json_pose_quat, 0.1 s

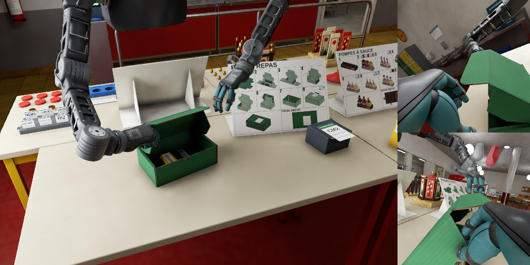R 500 -187 947, -44 40 -80, 8 91 41, 0, tips 16 39 124, 24 53 125, 7 52 125, -10 43 56. L 497 85 1006, 13 -29 -95, -45 84 -32, 44, tips 15 -17 125, 24 -76 125, 7 -76 125, -10 -40 66. Base. Camera 1310 -397 1474, -78 37 -51, 44 90 -3
{"right": {"position": [0.500, -0.187, 0.947], "rotation": [0.229, 0.008, -0.950, -0.215], "gripper": 0.000, "thumb": [0.016, 0.039, 0.124], "index": [0.024, 0.053, 0.125], "middle": [0.007, 0.052, 0.125], "ring": [-0.010, 0.043, 0.056]}, "left": {"position": [0.497, 0.085, 1.006], "rotation": [0.031, -0.240, 0.958, -0.157], "gripper": 0.044, "thumb": [0.015, -0.017, 0.125], "index": [0.024, -0.076, 0.125], "middle": [0.007, -0.076, 0.125], "ring": [-0.010, -0.040, 0.066]}, "base": [0.000, 0.000, 0.000]}

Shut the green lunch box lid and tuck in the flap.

{"right": {"position": [0.499, -0.187, 0.946], "rotation": [0.227, 0.006, -0.950, -0.215], "thumb": [0.014, 0.049, 0.120], "index": [0.022, 0.047, 0.123], "middle": [0.006, 0.043, 0.119], "ring": [-0.010, 0.042, 0.056]}, "left": {"position": [0.493, 0.076, 1.036], "rotation": [0.038, -0.357, 0.926, -0.119], "index": [0.024, -0.077, 0.125], "middle": [0.006, -0.076, 0.125]}}
